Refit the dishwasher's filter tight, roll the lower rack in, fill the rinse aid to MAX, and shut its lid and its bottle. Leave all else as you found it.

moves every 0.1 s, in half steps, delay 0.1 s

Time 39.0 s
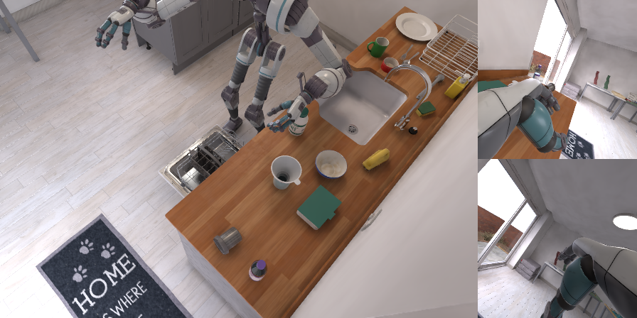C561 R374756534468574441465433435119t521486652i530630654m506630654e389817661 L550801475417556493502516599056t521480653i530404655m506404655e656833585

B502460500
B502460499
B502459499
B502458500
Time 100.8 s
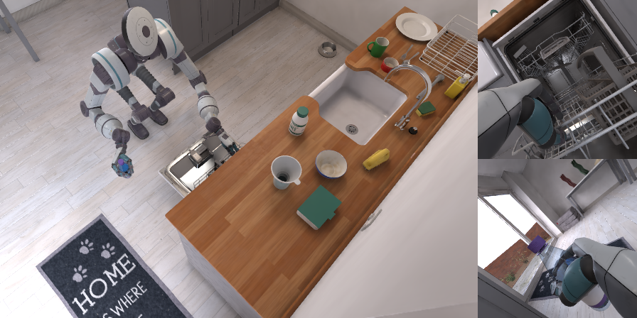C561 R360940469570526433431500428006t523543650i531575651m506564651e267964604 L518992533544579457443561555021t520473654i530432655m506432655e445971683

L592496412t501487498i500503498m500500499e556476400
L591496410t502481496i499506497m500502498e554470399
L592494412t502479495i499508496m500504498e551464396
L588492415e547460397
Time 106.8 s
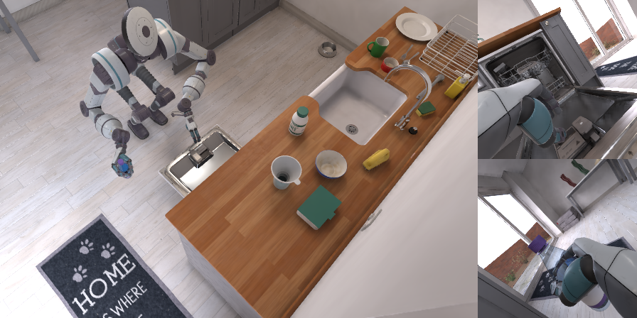C561 R359940469570526434431500427006t523543649i530575650m507564651e267964604 L446996568523587456459550576032t521468653i530416655m506416655e460950721

hold
hold
R525504498504490505500 L488504489
R551510494507478510500 L476510476
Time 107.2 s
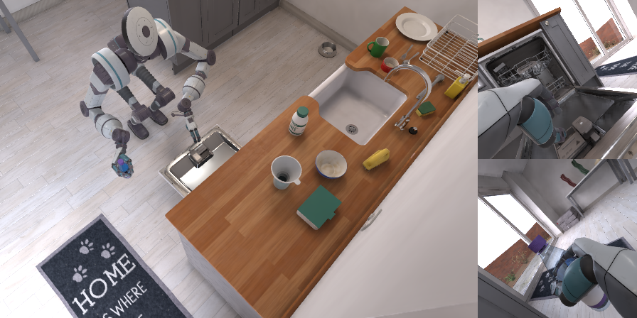C561 R360941469570526434431500427006t523543649i530575650m507564651e267964604 L446996568523587456459550576032t521468653i530416655m506416655e460950720

R579516492509464516500e438464379 L461520462499500498500e471538463
R599520494510454520500e429446344 L457526457e467542456
R611522498511448522500e438434326 L463534462
R612524502511448522500e454428322 L476540472
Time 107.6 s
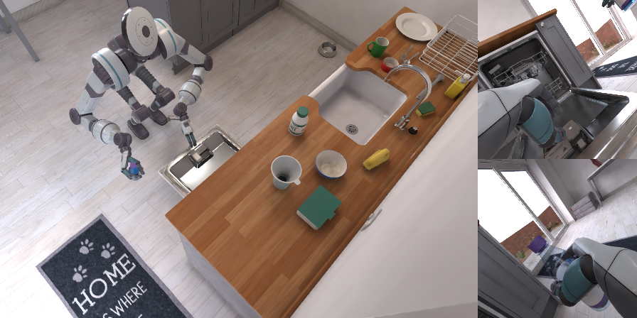C561 R378945468581538456453499412006t523543649i530575650m507564651e257958583 L438999560524586456459550576032t521468653i530416655m506416655e455957714

R611524507508446518500e469420323 L490536482500502500500
R611526511505444517500e484412325 L499532490
R610526517504444518500e502408329 L505532494
R610524522501444516500e521408334 L507534496
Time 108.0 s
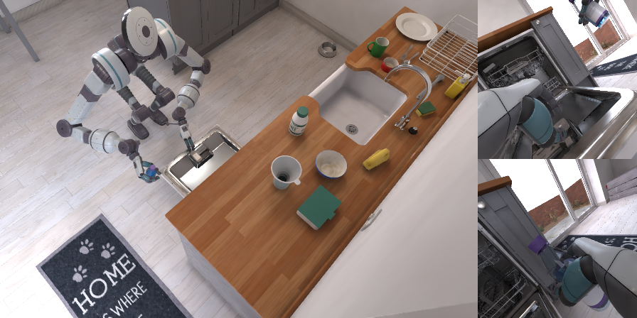C561 R405952472586551494494499400006t523543649i530575650m507564651e253940541 L436999556524586456460550577032t521468653i530416655m506416655e450961709

R603526528500446515500e537424358 L508522493
R598526532500446515500e555450388 L510510493
R598522538500446513500e568474411 L508500491
R598520544499446511500e580486422 L508500491
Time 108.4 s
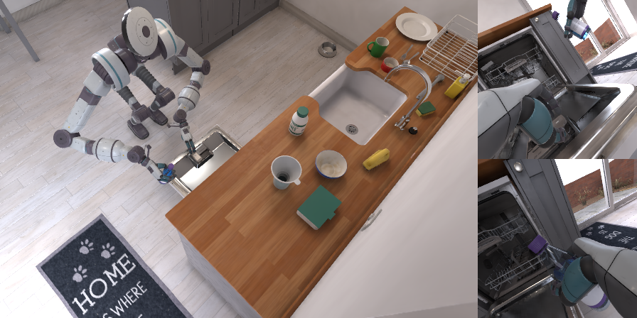C561 R424958479579558522526500404006t523543649i530575650m507564651e260932522 L438999555524586456460550577032t521468653i530416655m506416655e450962708

R596522551500446513500e588500434 L510496491
R593520556498444513500e599516449 L512492490
R590518564498444513500e607526462 L513486489
R587518569500446513500 L518482484t500497500
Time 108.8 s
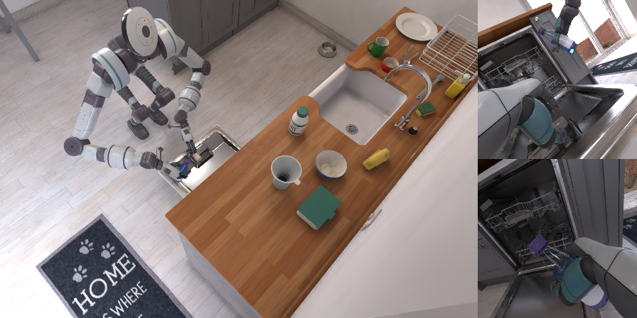C561 R442963491560564548561503421006t523543649i530575650m507564651e278933509 L439999553524587456460550577035t522471653i530416655m506416655e451962706

R573514563500454513500 L526476477t499495500
R554508550499464511500t507543478 L533472471t498491499
R529502531500480506500 L538466467t497485498
R512500511499492504500 L540464466t496478498e529492474
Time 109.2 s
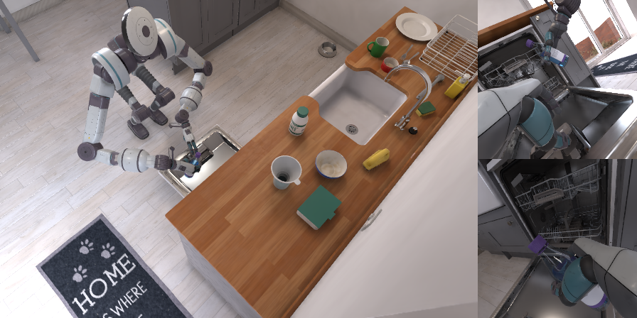C561 R455967503538567563581509442006t522543649i530575650m507564651e298936502 L442999550522587457459549577048t525484655i530416655m506416655e454961704

L545466463t495473497e531492471
L548474460t495469496e526494471
L551486456t494467495e520498471
L545494456t498485497e514500472
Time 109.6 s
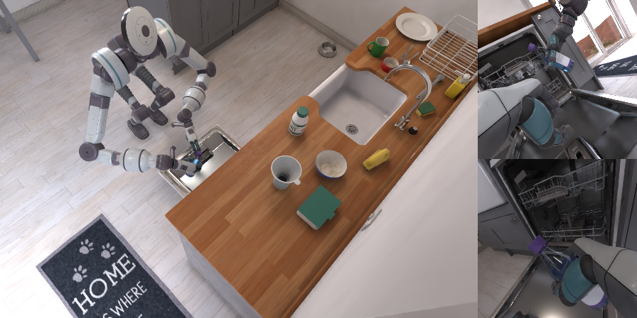C561 R455967503536568564581510443006t522543649i530575650m507564651e301936502 L451998542523588458459548578022t520459652i530416655m506416655e462959696

L532484469t501505501e514498479
R498494501497500499500 L529486474t502512503e513496481
L520492483e508498487
R500500500 L508496493t501506501e503498495
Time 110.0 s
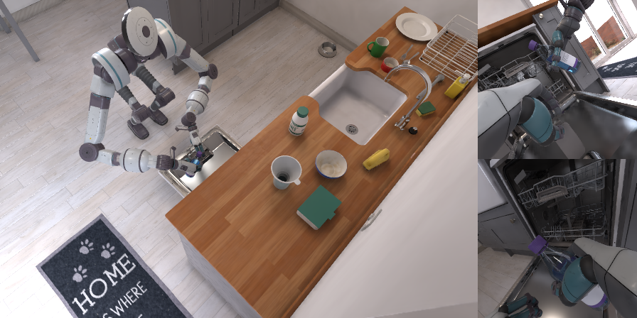C561 R455967504537568564581510443006t522543649i530575650m507564651e301936502 L456996537524587456460550577028t521464653i530416655m506416655e465959692

L500500500
hold
hold
Re497480484
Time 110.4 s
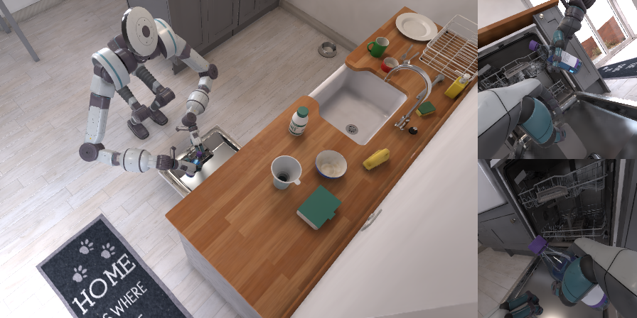C561 R455967504537568564581509443006t522543649i530575650m507564651e301936502 L457996536524586456460550577032t521468653i530416655m506416655e465958692

Re496458468
Re495446459
Re496444461
Re499446465
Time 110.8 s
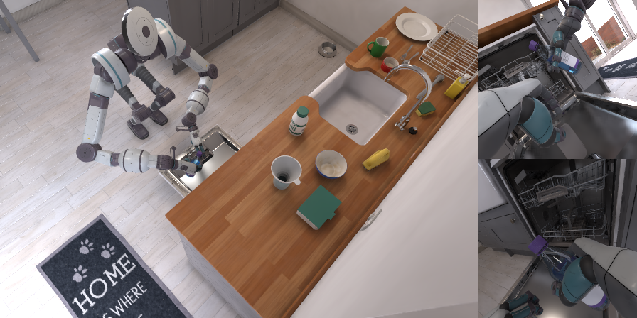C561 R456967504537568563581509443006t522543649i530575650m507564651e300930497 L457996536524586456460550577032t521468653i530416655m506416655e465959692

Re500448466
Re502448468
Re503448470
Re506450473
